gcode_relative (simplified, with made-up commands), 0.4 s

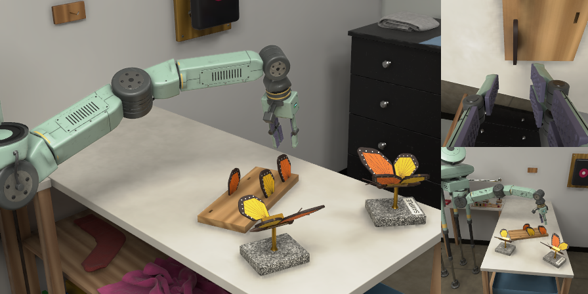R 909 315 140, 18 24 -96, -80 59 0, 36. Camera 534 -1388 852, 11 92 -39, 99 -13 -4

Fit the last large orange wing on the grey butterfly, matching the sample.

G91 G1 X-0.7 Y-0.3 Z-38.5 A0.0 B0.0 C-0.6 S17.1
